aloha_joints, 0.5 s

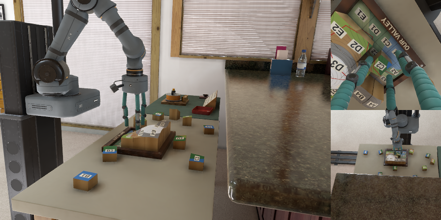R joints 67 -88 19 124 -5 41 -85, 401 -20 67, 1 7 -100, -100 -1 -1, 61. Torso joints 677. Base. Camera 726 -951 361, -21 95 -23, 97 22 4
[1.169, -1.532, 0.336, 2.157, -0.085, 0.722, -1.487, 0.48, 0.677, 0.000, 0.000, 0.000]

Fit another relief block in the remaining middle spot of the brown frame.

[1.046, -1.594, 0.250, 2.035, -0.238, 0.983, -1.312, 0.48, 0.674, 0.000, 0.000, 0.000]
